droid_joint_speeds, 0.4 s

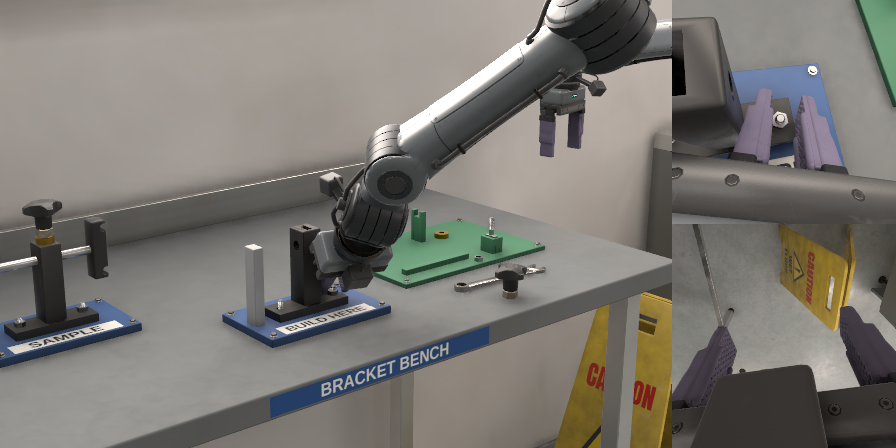R joints 23 4 9 62 1 -86 -10, 552 -335 57, 0 0 -100, 0 -100 0, 94. L joints -21 53 -2 66 -32 24 -155, 368 553 42, 66 -35 -66, -46 -89 0, 23. Torso joints 661. Base. Camera -630 1628 557, 65 -70 -28, -74 -68 -1

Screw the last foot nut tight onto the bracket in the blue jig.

[0.00, 0.00, 0.00, 0.00, 0.00, 0.00, 0.00, 0.00, 0.00, 0.00, 0.00, 0.00, 0.00, 0.00, 0.00, 0.69, 0.000, 0.000, 0.000, 0.000]
